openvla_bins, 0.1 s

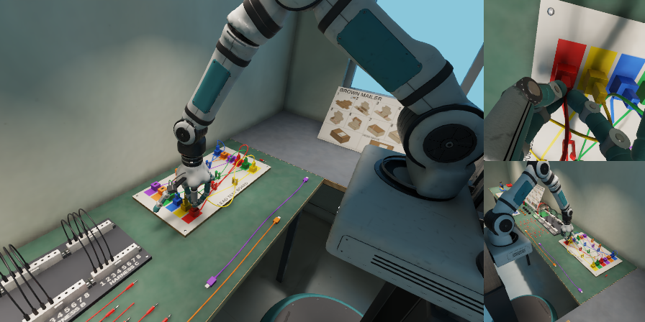R -152 128 784, -7 84 53, -21 -54 82, 75, tips 0 -10 147, 111 -36 130, 6 7 147, -69 95 129, -8 -3 147. Base. Camera 1367, 7 -84 -54

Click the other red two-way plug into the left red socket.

128 129 129 128 128 128 117 128 128 128 128 128 128 126 128 127 128 128 128 128 128 128 128 128 128
